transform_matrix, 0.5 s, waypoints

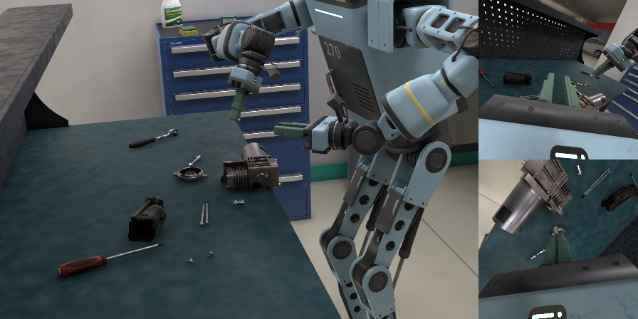R 431 24 174, 42 18 -89, 59 69 42, 3. L 410 313 216, 71 -70 0, -70 -71 0, 18. Base. Camera 959 1721 697, -28 -90 -34, -95 32 -5
right matrix: -0.687 0.593 0.421 0.431 0.703 0.689 0.177 0.024 -0.185 0.418 -0.890 0.174; gripper: 0.003
left matrix: -0.005 -0.700 0.714 0.410 -0.001 -0.714 -0.700 0.313 1.000 -0.004 0.003 0.216; gripper: 0.018
base: 0.000 0.000 0.000

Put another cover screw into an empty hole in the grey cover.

right matrix: -0.686 0.593 0.421 0.431 0.703 0.688 0.177 0.024 -0.185 0.417 -0.890 0.173; gripper: 0.000
left matrix: -0.004 -0.674 0.738 0.400 -0.005 -0.738 -0.674 0.120 1.000 -0.006 -0.001 0.174; gripper: 0.021
